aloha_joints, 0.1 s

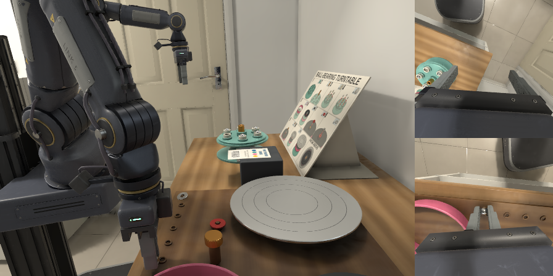R joints 28 16 -29 122 -8 28 -43, 239 -463 29, 0 0 -100, 10 99 0, 16. L joints -16 7 -13 97 -19 78 8, 402 262 267, 0 0 -100, 0 100 0, 110. Torso joints 466. Base. Camera 282 -843 329, 17 95 -28, 98 -20 -8
[-0.282, 0.121, -0.219, 1.701, -0.331, 1.359, 0.141, 1.00, 0.486, 0.273, -0.511, 2.128, -0.137, 0.487, -0.746, 0.14, 0.466, 0.000, 0.000, 0.000]

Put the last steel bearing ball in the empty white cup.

[-0.282, 0.120, -0.219, 1.702, -0.331, 1.359, 0.141, 1.00, 0.386, 0.218, -0.537, 2.148, -0.202, 0.536, -0.634, 0.00, 0.466, 0.000, 0.000, 0.000]
